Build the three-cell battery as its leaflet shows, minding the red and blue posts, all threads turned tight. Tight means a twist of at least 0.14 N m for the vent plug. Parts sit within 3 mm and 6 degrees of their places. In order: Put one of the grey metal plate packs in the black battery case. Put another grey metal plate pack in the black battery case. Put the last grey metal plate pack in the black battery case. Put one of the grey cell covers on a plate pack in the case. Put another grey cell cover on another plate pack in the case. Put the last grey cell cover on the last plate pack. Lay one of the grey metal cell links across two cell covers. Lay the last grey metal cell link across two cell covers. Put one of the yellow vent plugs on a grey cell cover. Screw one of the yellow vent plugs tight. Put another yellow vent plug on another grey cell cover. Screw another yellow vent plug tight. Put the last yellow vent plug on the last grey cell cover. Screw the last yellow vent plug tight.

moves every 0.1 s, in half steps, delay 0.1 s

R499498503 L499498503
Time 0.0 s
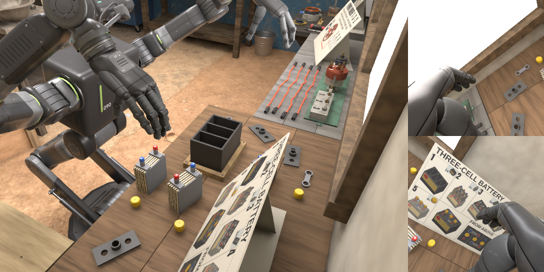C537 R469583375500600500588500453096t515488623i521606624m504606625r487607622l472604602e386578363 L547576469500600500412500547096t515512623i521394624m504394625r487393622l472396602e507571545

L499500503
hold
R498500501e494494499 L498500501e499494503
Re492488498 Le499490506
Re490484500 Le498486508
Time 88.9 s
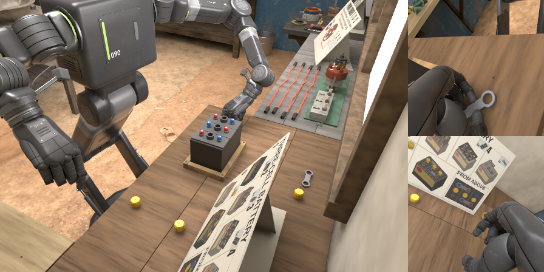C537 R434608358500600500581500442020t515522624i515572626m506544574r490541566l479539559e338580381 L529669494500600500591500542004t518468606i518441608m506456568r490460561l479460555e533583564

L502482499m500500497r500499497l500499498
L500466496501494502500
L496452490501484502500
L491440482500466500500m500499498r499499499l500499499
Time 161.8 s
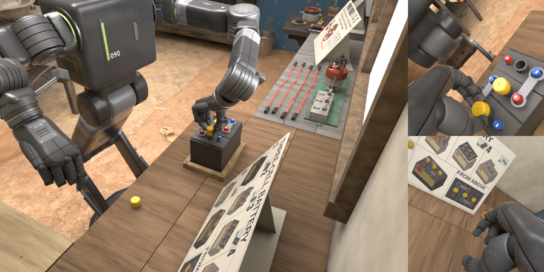C537 R434609358500600500581500441020t515522624i515572626m506544574r490541566l479539559e339580380 L506629432499600499566500425018t515470624i525438625m506437625r490457556l478458551e530569485

L499500503t501490498i498506499m500504499
Lt500499500i500501500m500501500
L501498502500496500500t500501500i500499500m500499500
L501498502500486500500t500501500i500498500m500498500
L501498502502468499500t500501500i500498500m500498500
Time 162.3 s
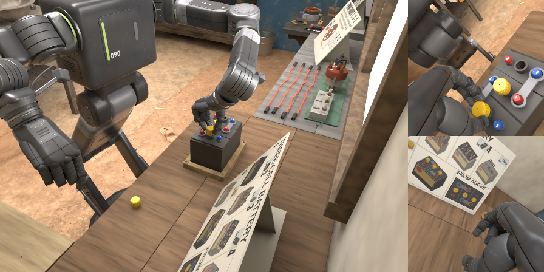C537 R434609358500600500581500441020t515522624i515572626m506544574r490541566l479539559e339580380 L506629432499600500567500425021t515472625i525437626m506436625r490457556l478458551e530569485

L499498503501448497500t500502500i500498500m500497500e518498531
L499498503499420498500t500504500i500494500m500495500r500501502l500501501
L502498503499398498500m500497500r500502506l501502505e538498578
L502498503498384501500i499497499m500498500r500501505l500501503
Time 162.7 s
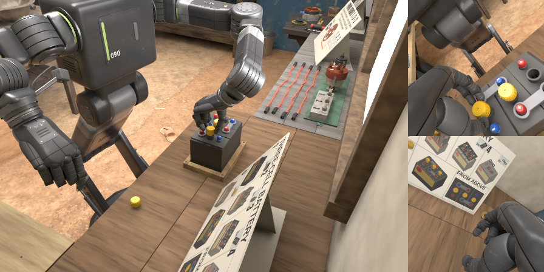C537 R434609358500600500581500441020t515522624i515572626m506544574r490541566l479539559e339580380 L506629432501600500588499452027t515475625i525434626m506432625r490457556l478458551e534569491

L502496503498384501500r500501503l501501505e535488599
L501496502498384501500i499500500r500500502l501501504
L501498502498386501500r500500502e518464588
L498498501498396501500r500500502l500501502
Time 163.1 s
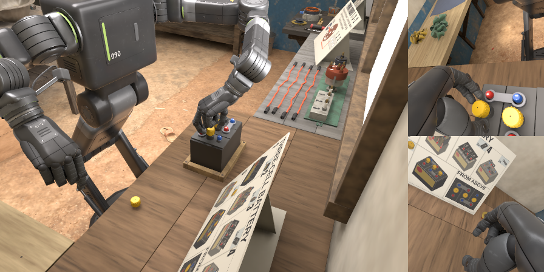C537 R434609358500600500581500441020t515522624i515572626m506544574r490541566l479539559e339580380 L506629432501600501595499530031t515477625i524431625m506430625r490459562l479460557e541567510

L498498501497410499500r500500502e501434547
L498500501497420499500t500499500r500500502l500500501
L501496502498432501500r500500502e488416508
L499498503498442501500
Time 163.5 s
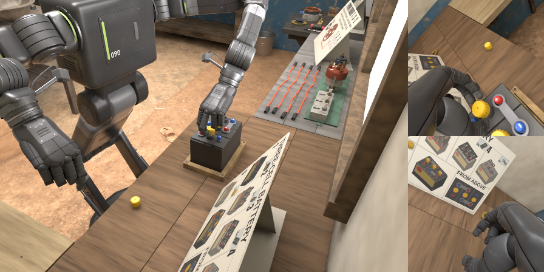C537 R434609358500600500581500441020t515522624i515572626m506544574r490541566l479539559e338580381 L506629432501600501562499578032t515477625i523430626m506430625r490459564l478461559e542555520

L500498504500448500500r500501501e486450490
L499498503501448502500e497490499
L502500503501442502500
L503500501500436500500
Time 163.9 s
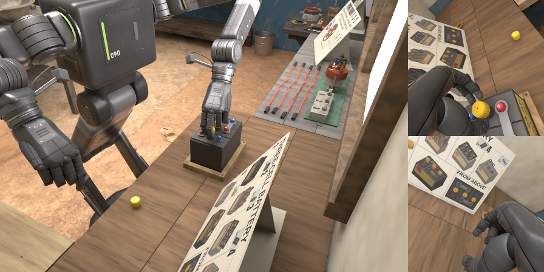C537 R434609358500600500581500441020t515522624i515572626m506544574r490541566l479539559e338580381 L506629432500600501522499597031t515476625i523430626m506430625r490460566l478461559e539545520

L503498501499428498500
L502498499499418498500
L502498499499402498500e494528439
Re500500500 L502498499500390500500
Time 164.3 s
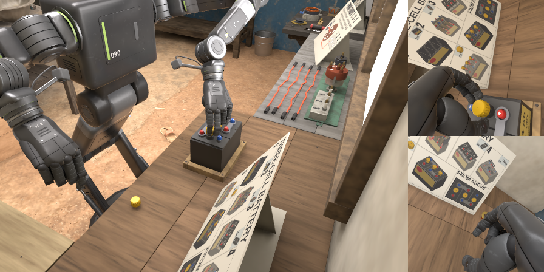C537 R434609358500600500581500441020t515522624i515572626m506544574r490541566l479539559e339580381 L506629432500600501481499598031t515476625i523430626m506430625r490460566l478461559e541552518

L500498500500384500500
L500496500499384498500
L499502503502382499500e464528395
L501500502502404499500t500494500i500506500m500504500
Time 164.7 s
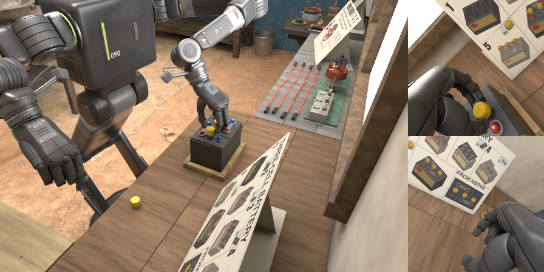C537 R434608358500600500581500441020t515522624i515572626m506544574r490541566l479539559e338580381 L506628432499600500419500559031t515476625i523430626m506430625r490460566l478461559e537556500

L501500502502444499500
L500502504t500494500i500506500m500505500
Lt500500499i500506499m500505500
Li500501499
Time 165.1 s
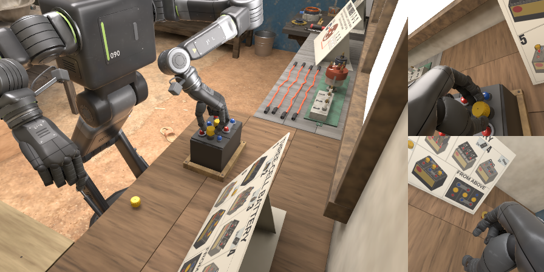C537 R434609358500600500581500441020t515522624i515572626m506544574r490541566l479539559e339579380 L506629432500600499400500508023t515472625i523435626m506434625r490460566l478461559e533560490

Lt500495499i500502500m500500499
Lt501486497i499504499m500501499r500499498l500500499
Lt502481495i499508498m500504498r500500497l501500497
Lt501486496r500500497
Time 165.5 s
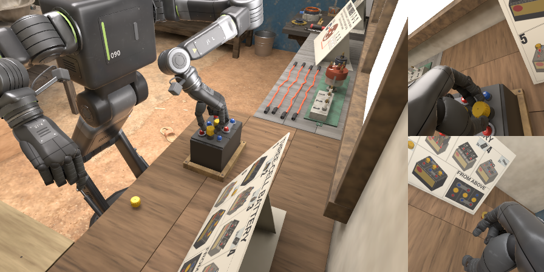C537 R434609358500600500581500441020t515522624i515572626m506544574r490541566l479539559e339579381 L506629432500600500400500508020t515471624i524436626m506435625r490460566l478461559e533560490

Lm500506498r500500497l501499497
L501500502r500500497
Lr500500497l500500498
L501500502500512500500t501486496r500500497l500500498
L501500502500538500500l500500498
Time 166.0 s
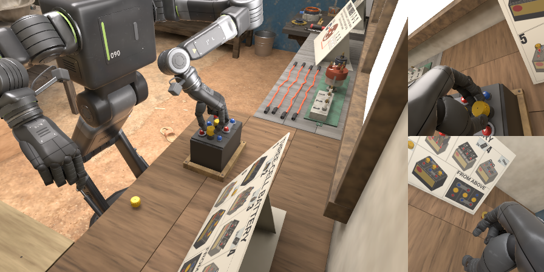C537 R434609358500600500581500441020t515522624i515572626m506544574r490541566l479539559e339579381 L506629432500600500400500508019t515470624i524437626m506436625r490460561l479460555e533560490

L502502503500568500500r500499497l500499498e522480550
L502502503501594502500t501485496i498509497m500506498l500499498
L502502503501608502500t501483495e530476592
L502502503500616500500i498510497m500507497r500499499l500499499
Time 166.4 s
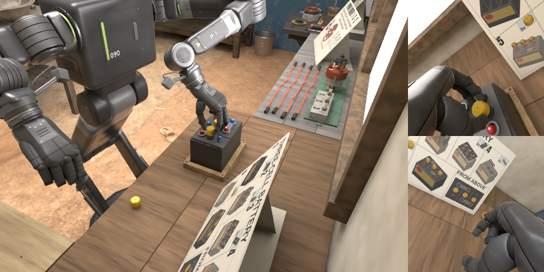C537 R434609358500600500581500441020t515522624i515572626m506544574r490541566l479539559e339579381 L506629432500600500412500548019t515470624i524437626m506436625r490459557l478459552e536556499

L502502503498616501500l500499499
L502502503499608503500r499499499e511478581
L501502502501598502500
L501502502500578500500e492446517
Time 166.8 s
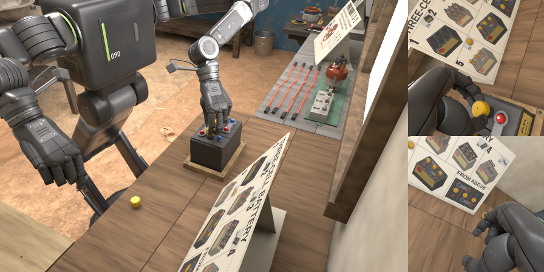C537 R434609358500600500581500441020t515522624i515572626m506544574r490541566l479539559e339580380 L506629432500600501472499596018t515470624i524437626m506436624r490458556l478458551e541553517

L501502502498560501500
L501502502499550503500
L503502501499546503500e494480494
L503500501500546500500e508526505
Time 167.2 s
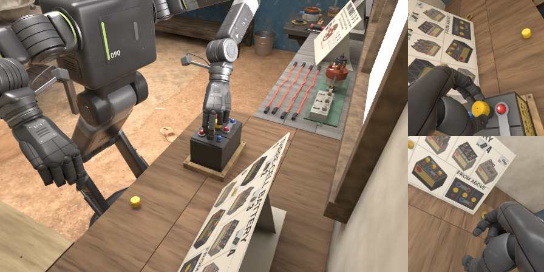C537 R434609358500600500581500441020t515522624i515572626m506544574r490541566l479539559e338580381 L506629432500600501518499598018t515470624i524437626m506436624r490458556l478458551e539543518

L503502501500552500500e522576519
L503502501500558500500
L503502501501562502500
L501502502501570502500
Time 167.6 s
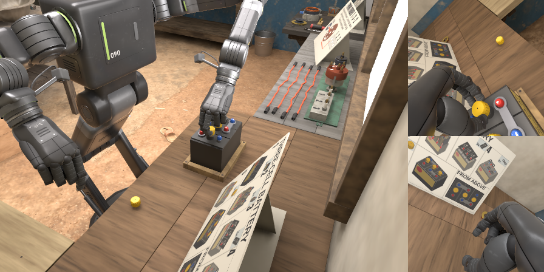C537 R434609358500600500581500441020t515522624i515572626m506544574r490541566l479539559e338580381 L506629432501600500551499586018t515470624i524437626m506436624r490458556l478458551e541553521

L501502502501588502500
L501502502500606500500e491552434
L501502502500614500500
L499502503501616502500e473522399
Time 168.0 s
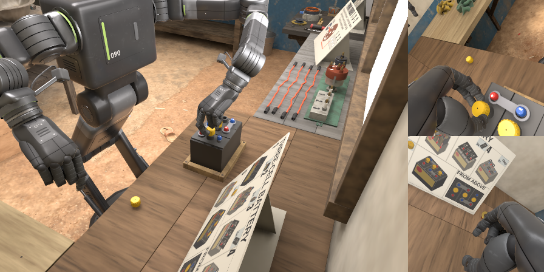C537 R434609358500600500581500441020t515522624i515572626m506544574r490541566l479539559e338579381 L506629432501600500590499543018t515470624i524437626m506436624r490458556l478458551e541565514

L499502503501618502500
L499502503502620499500e458504394
L499502503502618499500
L499500503502604499500e457490418
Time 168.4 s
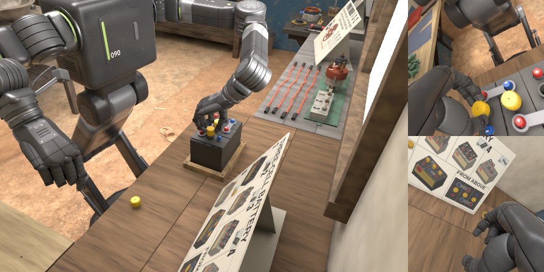C537 R434609358500600500581500441020t515522624i515572626m506544574r490541566l479539559e338579381 L506629432500600499593500464018t515470624i524437626m506436624r490458556l478458551e535569495

L499500503502564499500
hold
L500500504502504499500
hold
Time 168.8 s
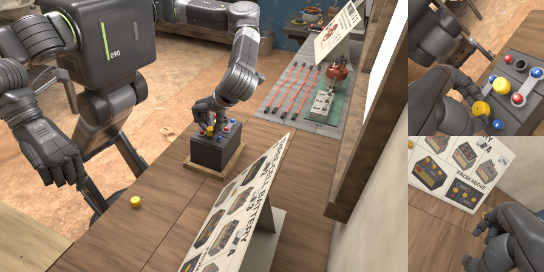C537 R434609358500600500581500441020t515522624i515572626m506544574r490541566l479539559e339579380 L506629432500600499566500425018t516470624i524437626m506436624r490458556l478458551e530567485

Lt500484495i499509497m500506498r500499500
Lt500493498i499504499m500502499
Lt500501500i500499500m500499500r500501500
L501498502500496500500r500501500
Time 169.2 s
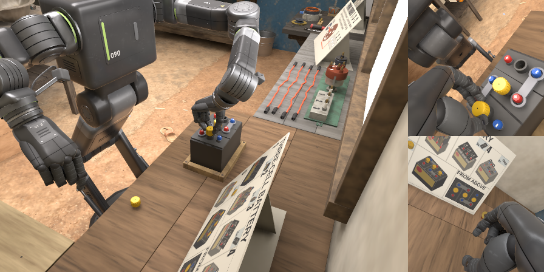C537 R434609358500600500581500441020t515522624i515572626m506544574r490541566l479539559e339579381 L506629432500600500566500425019t515470624i524437626m506436624r490458556l478458551e530567485

L501496502500490500500t500501500i500498500m500498500
L501496502500474500500t500502500i500498500m500498500
L499498503500456500500t500504500i500496500m500496500
L499500503500428500500t500504500i500495500m500496500r500500503l500502504
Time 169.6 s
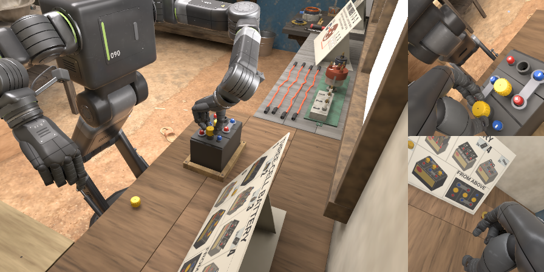C537 R434609358500600500581500441020t515522624i515572626m506544574r490541566l479539559e339579381 L506629432500600500572500431024t515473624i524435626m506434625r490459556l478458551e531568486

L502498503500404500500m500498501r500501503l500501503e535502570
L502498503500390500500t500501500r500501507l501502505
L502496503499384498500l501500503e536488598
L499498503497382499500l500500503
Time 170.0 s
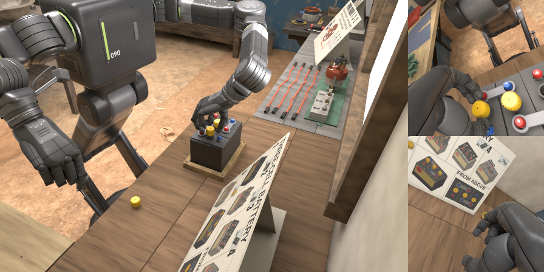C537 R434609358500600500581500441020t515522624i515572626m506544574r490541566l479539559e338579381 L506629432501600501599499484031t515476624i524430626m506430625r490460560l478460555e537568499

L501496502497384499500i500501500r500500502l500500502e522466593
L500496500498394501500r500500502
L500496500498406501500r500500502l501500501e502434551
L499500503498416501500l501500501
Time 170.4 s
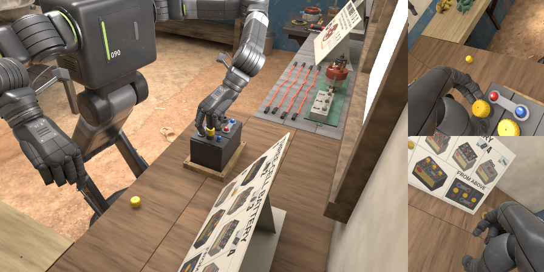C537 R434608358500600500581500441020t515522624i515572626m506544574r490541566l479539559e338579381 L506629432501600501581498559031t515476624i524430626m506431626r490460565l478460558e542563517

L501498502497430499500e487416506
R501496502 L501496502498442501500l500501501
L501498502500450500500
L500500504500452500500e487462487
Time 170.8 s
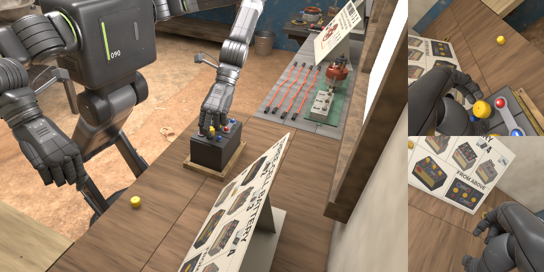C537 R434609358500600500581500441020t515522624i515572626m506544574r490541566l479539559e338580381 L506629432500600501542499591031t515476624i524431626m506431626r490460566l479461559e540547519

L499498503500452500500
L501500502500442500500
L503498501500432500500
L503498501497424499500
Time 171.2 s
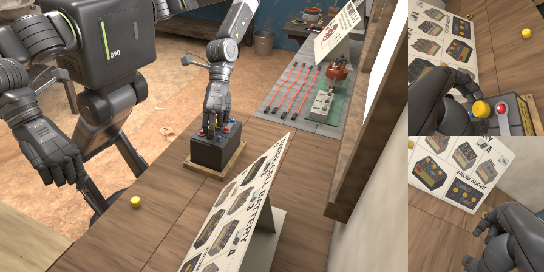C537 R434609358500600500581500441020t515522624i515572626m506544574r490541566l479539559e338579381 L506629432500600501508499600031t515476624i524431626m506431626r490460566l478461559e539544518

L502498499497410499500
L502498499500396500500e494530431
Re500504500 L502498499500386500500e480516401
L500498500500382500500
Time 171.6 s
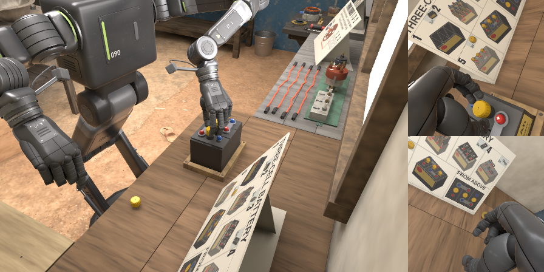C537 R434609358500600500581500441020t515522624i515572626m506544574r490541566l479539559e338579381 L506629432499600500450499587031t515476624i524431626m506431626r490460566l478461559e540553512

L498502501502384499500e465522394
L499500503502384499500t500498500i500503500m500502500
L500500504502420499500t500495500i500506500m500505500e471518433
L500502504502462499500t500495500i500506500m500505500
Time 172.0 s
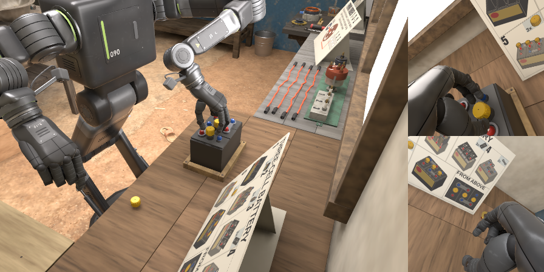C537 R434608358500600500581500441020t515522624i515572626m506544574r490541566l479539559e338579381 L506629432499600499403500524030t515476624i524431626m506431626r490460566l478461559e534557493

Lt500495500i500506500m500506500
Lt500501500i500506500m500506500
Lt500498499i499503499m500502499
Lt501490497i499504498m500503498r500500499l501500499
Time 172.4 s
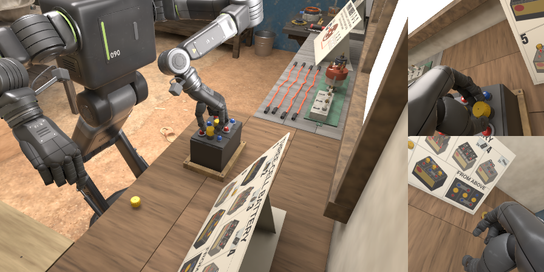C537 R434608358500600500581500441020t515522624i515572626m506544574r490541566l479539559e339580381 L506629432500600499400500507021t515473625i524437626m506437626r490460566l478461559e532558489

Lt501482495i499506497m500505497r500500497l501500497
Lt502481495i499508497m499507497
Li498509497r500500497l501500497
L501500502r500500497l501499497
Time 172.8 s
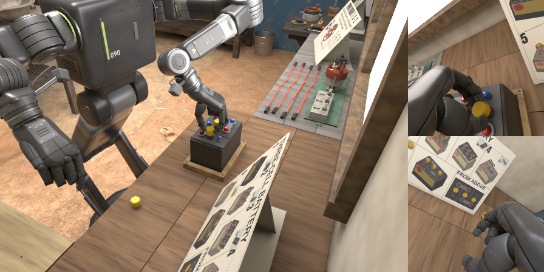C537 R434609358500600500581500441020t515522624i515572626m506544574r490541566l479539559e339580381 L506629432500600500400500507019t515471624i524438625m506437625r490460564l479461557e532558489

Lm500508497
L501500502501502502500r500500497l500500498
L501500502501522502500l500500498
L501500502500548500500r500499497
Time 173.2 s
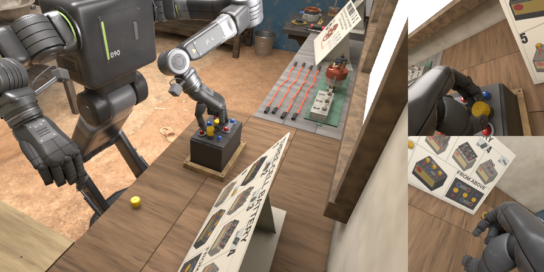C537 R434609358500600500581500441020t515522624i515572626m506544574r490541566l479539559e339580381 L506629432500600500400500508019t515471624i524437625m506437625r490460560l479460554e532558489

L502500503500580500500e526480559
Re500502500 L502500503500602500500t500483495m500507497r500499498l500499499
L502500503500614500500e533478600
L501502502498616501500e524480601
